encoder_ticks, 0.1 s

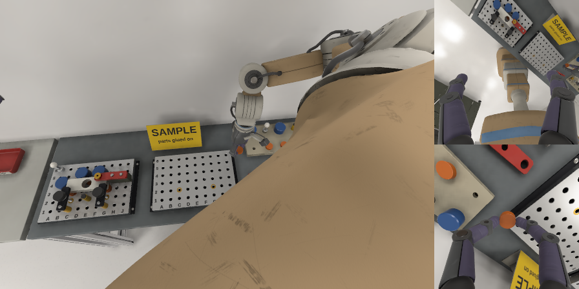R joints 23 60 -55 111 -72 -36 33, 228 -371 78, 1 0 -100, -4 100 0, 23, tips 0 -19 146, 0 21 146. L joints 147 -9 -136 75 -49 68 -94, 402 77 527, 0 0 -100, 0 -100 0, 126, tips 0 75 146, 0 -74 147. Torso joints 670. Base. Head -49 60. Camera 58 -54 723, 33 -37 -87, -75 -66 0
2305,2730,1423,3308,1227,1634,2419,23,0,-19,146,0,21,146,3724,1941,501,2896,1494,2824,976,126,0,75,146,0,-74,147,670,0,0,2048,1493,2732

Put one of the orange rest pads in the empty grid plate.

2472,2604,1269,3285,1146,1620,2588,8,0,-9,142,0,8,142,3725,1941,502,2895,1493,2825,976,126,0,75,146,0,-74,147,670,0,0,2048,1493,2731
